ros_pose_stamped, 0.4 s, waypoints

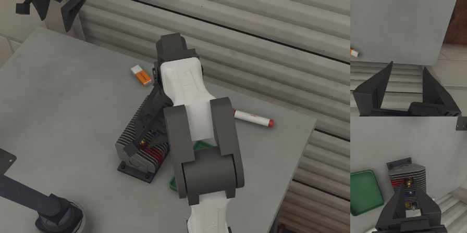R 214 -63 85, -3 42 -91, -10 90 42, 26. L 397 297 109, -1 1 -100, 7 100 1, 75. Camera -306 -514 1052, 50 35 -79, 50 -86 -7
right_pose: {position: {x: 0.2145, y: -0.0635, z: 0.0846}, orientation: {x: 0.053, y: -0.975, z: -0.214, w: 0.006}}
right_gripper: {position: 0.0263}
left_pose: {position: {x: 0.3969, y: 0.2969, z: 0.1092}, orientation: {x: -0.036, y: -0.999, z: -0.003, w: 0.006}}
left_gripper: {position: 0.0750}

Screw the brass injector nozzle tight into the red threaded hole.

right_pose: {position: {x: 0.2158, y: -0.0639, z: 0.0833}, orientation: {x: 0.427, y: -0.880, z: -0.194, w: -0.081}}
left_pose: {position: {x: 0.3970, y: 0.2968, z: 0.1092}, orientation: {x: -0.036, y: -0.999, z: -0.003, w: 0.006}}
